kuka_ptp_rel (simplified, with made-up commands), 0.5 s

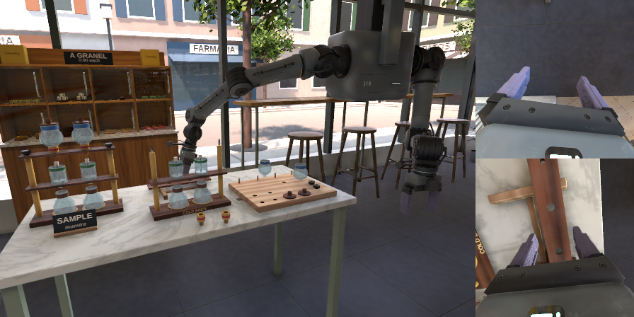R joints -29 79 -116 51 52 -4 15, -181 -822 779, 6 -30 -95, -98 -20 0, 69. L joints 9 -7 -40 89 0 -101 40, 389 -50 773, 0 0 -100, 0 100 0, 94. Torso joints 429. Base. Camera 1110 -818 1181, -95 20 -25, 21 98 -2

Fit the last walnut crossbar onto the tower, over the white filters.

R: PTP_REL {A1 -1.53, A2 -5.93, A3 1.59, A4 -9.04, A5 -1.22, A6 0.66, A7 2.75}
R: GRIP(42.4)
L: PTP_REL {A1 0.04, A2 -0.06, A3 -0.02, A4 -0.09, A5 0.01, A6 0.04, A7 0.02}
